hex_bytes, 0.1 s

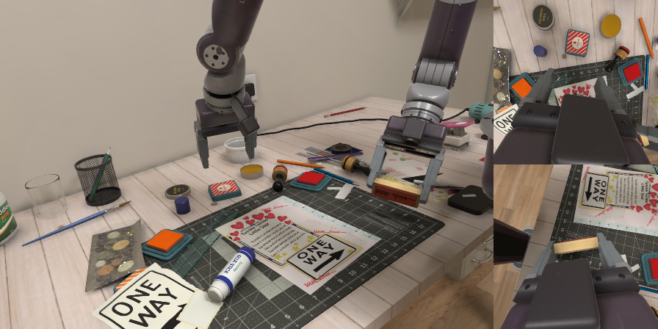R 231 313 560, -45 75 -49, -83 -14 54, 78. L -65 253 645, -10 93 36, 96 0 27, 80. Camera 378, -4 39 92, 99 11 0

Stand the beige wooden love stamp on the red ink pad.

7C38A37C07917B65F046380080080080080080026F
